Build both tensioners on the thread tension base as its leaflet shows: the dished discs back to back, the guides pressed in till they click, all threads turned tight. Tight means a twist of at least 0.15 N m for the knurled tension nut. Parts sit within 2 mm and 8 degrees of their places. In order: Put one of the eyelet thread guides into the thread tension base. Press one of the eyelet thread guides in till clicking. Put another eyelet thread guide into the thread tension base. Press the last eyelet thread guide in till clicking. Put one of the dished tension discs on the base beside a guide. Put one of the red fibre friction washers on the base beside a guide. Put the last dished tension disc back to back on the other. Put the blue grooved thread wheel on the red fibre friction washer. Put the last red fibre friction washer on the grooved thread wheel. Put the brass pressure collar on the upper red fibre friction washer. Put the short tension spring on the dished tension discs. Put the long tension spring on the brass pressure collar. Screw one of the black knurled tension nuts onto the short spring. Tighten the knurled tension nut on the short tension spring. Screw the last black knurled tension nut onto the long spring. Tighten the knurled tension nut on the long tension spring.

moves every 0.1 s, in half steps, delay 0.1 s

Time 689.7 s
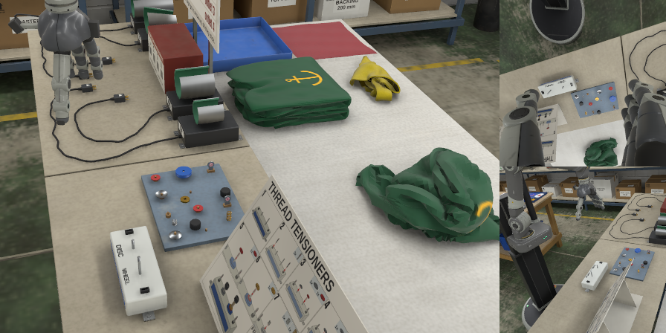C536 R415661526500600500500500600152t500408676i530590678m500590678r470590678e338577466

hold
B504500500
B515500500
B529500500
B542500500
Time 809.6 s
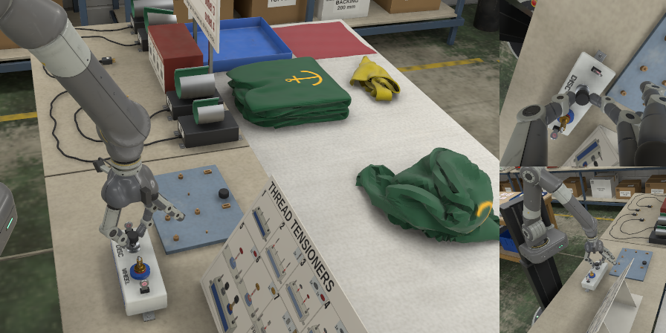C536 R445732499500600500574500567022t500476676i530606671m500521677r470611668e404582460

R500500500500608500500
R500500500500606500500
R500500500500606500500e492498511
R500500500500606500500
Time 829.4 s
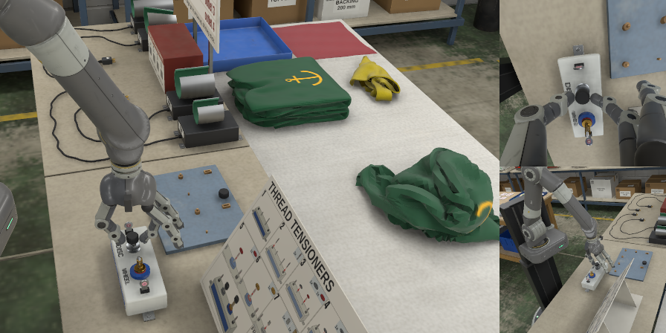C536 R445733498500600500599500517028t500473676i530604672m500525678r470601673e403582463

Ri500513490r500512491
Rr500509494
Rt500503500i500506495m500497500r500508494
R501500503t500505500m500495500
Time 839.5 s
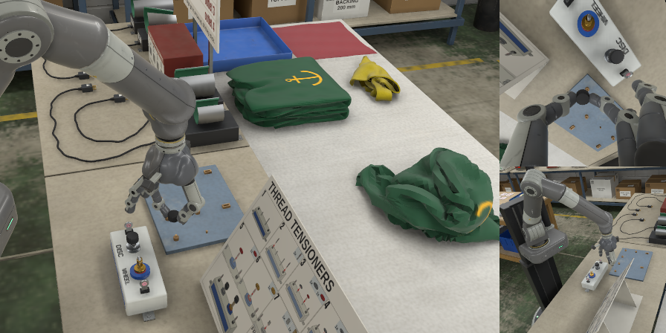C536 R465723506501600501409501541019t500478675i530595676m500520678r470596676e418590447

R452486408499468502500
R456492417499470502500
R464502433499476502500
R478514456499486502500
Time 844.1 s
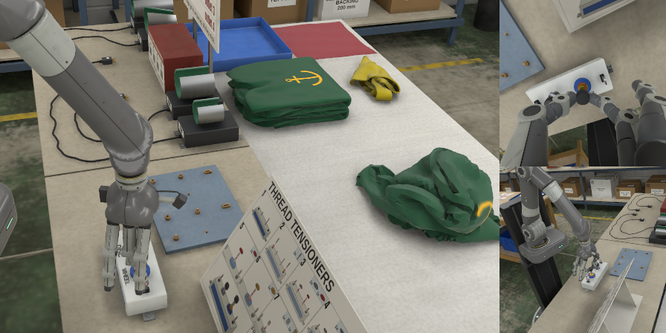C536 R452726480500600500479500402019t500478675i530595676m500520678r470596676e395578460

R501502498500602500500
R501500498500592500500
R502500496500576500500
R502498496500544500500
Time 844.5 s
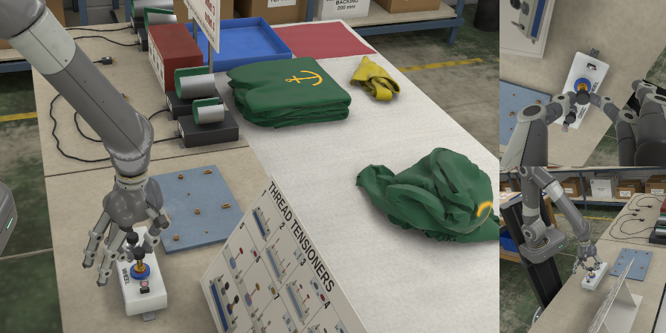C536 R452726480500600500417500444019t500478675i530595676m500520678r470596676e394578462

R501494498
hold
hold
R499498497t500521492m500467484r500498500
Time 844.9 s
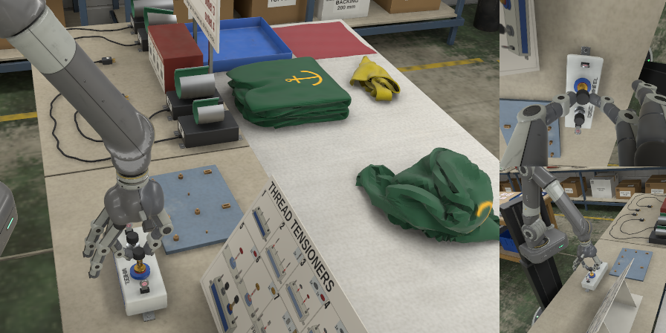C536 R452725480500600500408500462019t500478675i530595676m500520678r470596676e394578463

R501500498t500514495m500477491
Rt500505499m500492498r500501500
R501500498500494500500t500499500m500501500
R502500496500464500500t500498500m500502500
R499500497500432500500t500497499m500502499
R499500497500412500500
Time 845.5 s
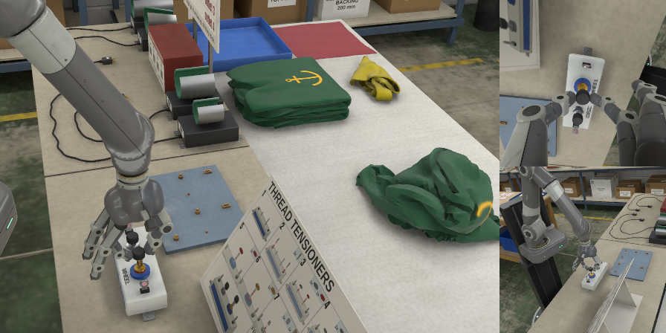C536 R452725480500600500413500451023t500476676i530595676m500522678r470596676e394578463

R500500500500402500500
R500500500500398500500
R500500500500398500500i500502499m500501500r500502499
R500500500500398500500t500501501i500512494m500502501r500512493
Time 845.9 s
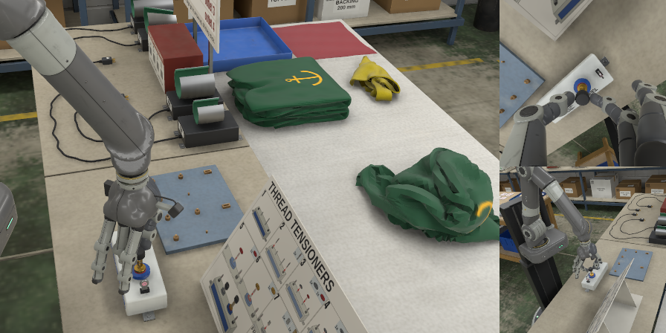C536 R452726479500600500467500405026t500474675i530595676m500523677r470596676e394578461

R500500500500398500500
R500500500500398500500i500512493m500501500r500512493
R500500500502398501500r500506496
R500500500502398501500
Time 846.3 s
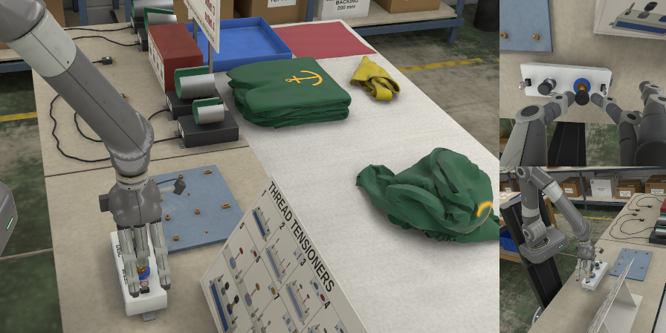C536 R452726480501600500545499411027t500474676i530606670m500525678r470608670e395578458

R502500501500398500500e508502481
R500500500500398500500
R500500500500400500500
R500500500500400500500
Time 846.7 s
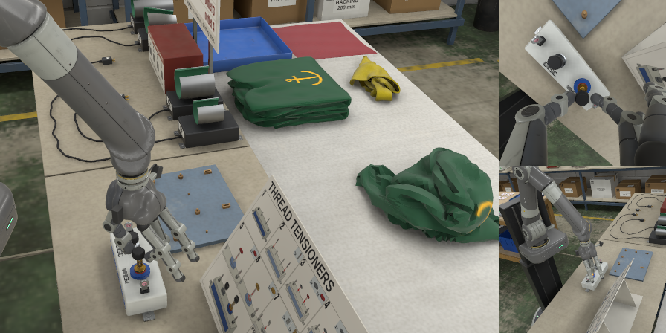C536 R452726480500600500595500470027t500474676i530610668m500525678r470610668e396578455

R500500500499398502500t500500499
R500500500499398502500
R500500500500398500500
R500500500500398500500
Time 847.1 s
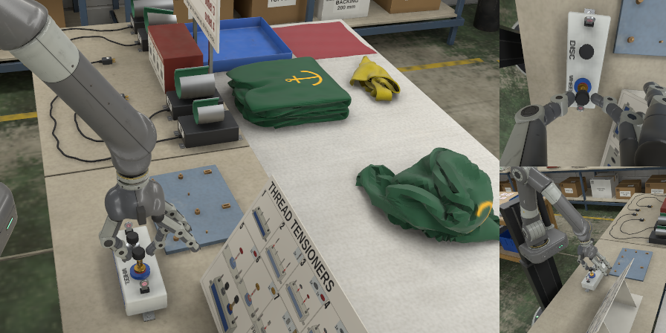C536 R452726480500600500589500546027t500474675i530610668m500525678r470611668e398579452

R500500500500398500500
R500500500500400500500
R500500500500396500500
R500500500500394500500
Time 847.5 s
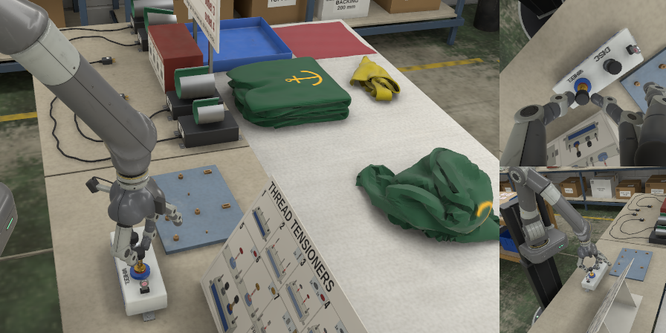C536 R452726480500600500529500596027t500474675i530610668m500525678r470611667e399579449

R501500498500394500500
R499500497500394500500
R498500499500394500500i500504497r500504498e510508469
R498500499500394500500t500499501i500509494r500509494
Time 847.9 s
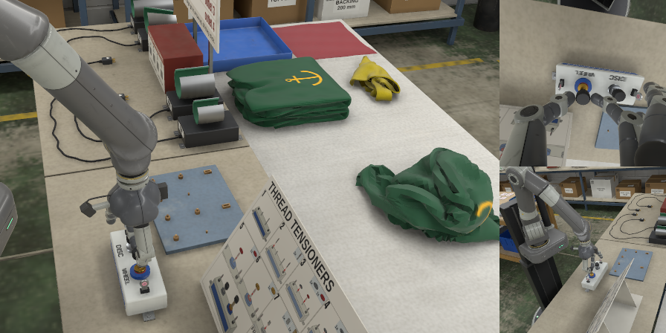C536 R452726480500600500449500586027t500474675i530610668m500525678r470611667e400580444

R500500500500392500500i500510493r500510493
R500500500500396500500t500503501i500511492m500496500r500509492
R500500500500406500500t500504500
R500500500500424500500t500501500m500499500
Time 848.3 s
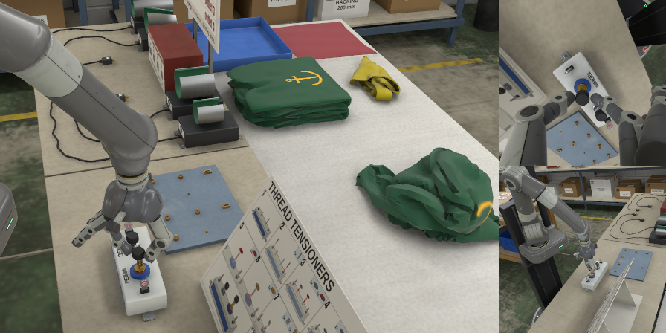C536 R452726480500600500402500521027t500474676i530621660m500524678r470621660e403582437

R500500500500458500500t500503499i500499500m500496499r500503497
R500500500t500505498i500494505m500492497r500499500
Ri500493506r500496503
Rt500506499i500492506m500492498r500494504
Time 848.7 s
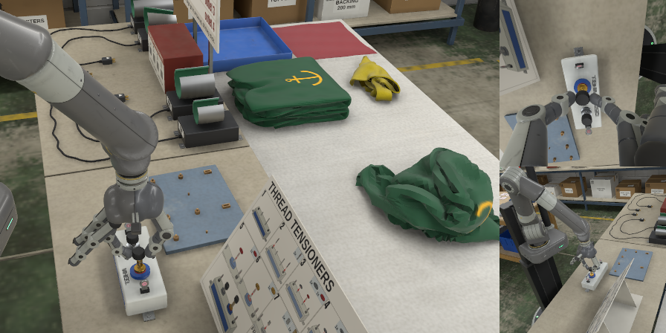C536 R452726480500600500401500484022t500476676i530622659m500522678r470618663e404583433

R500498500500508500500t500505499i500492506r500496503
R500498500500538500500i500492506r500498501
R500500500500570500500t500506498i500492505
R500500500500592500500i500492505m500492497r500501499
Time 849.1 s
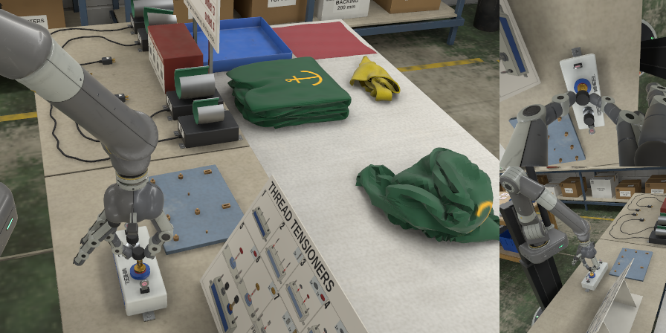C536 R452726480500600500400500498021t500476676i530612667m500521678r470607671e404583434

R500500500500602500500i500492505r500503498
R500500500500606500500i500492505
R500500500500606500500i500492504
R502500501500604500500
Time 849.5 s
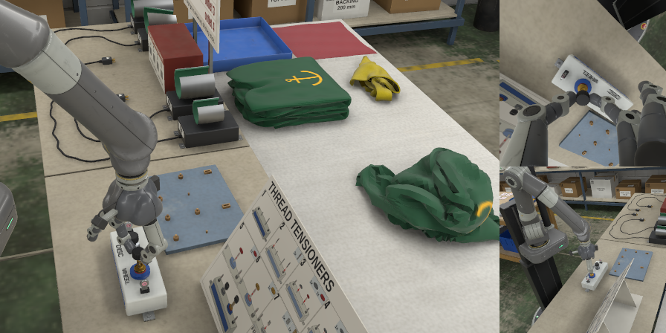C536 R452726480500600500426500567021t500477676i530603673m500521678r470604673e401581441

R502498501500606500500
R502500501500606500500i500497501r500503498
R502500501500606500500
R502500501500606500500
